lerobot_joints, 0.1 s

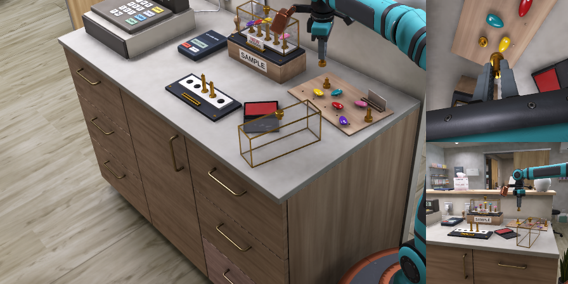R joints -13 -3 97 0 86 -47, 614 128 1014, 0 0 -100, -87 50 0, 11. Base. Camera -875 661 1971, 77 -8 -63, -19 -98 -10
{"j1.pos": -13.1, "j2.pos": -2.8, "j3.pos": 97.1, "j4.pos": -0.2, "j5.pos": 85.7, "j6.pos": -47.0, "grip.pos": 10, "forward.pos": 0.0, "left.pos": 0.0, "turn_left.pos": 0.0}

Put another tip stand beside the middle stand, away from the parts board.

{"j1.pos": -18.3, "j2.pos": 1.1, "j3.pos": 92.9, "j4.pos": 0.1, "j5.pos": 85.9, "j6.pos": -41.8, "grip.pos": 0, "forward.pos": 0.0, "left.pos": 0.2, "turn_left.pos": 0.0}
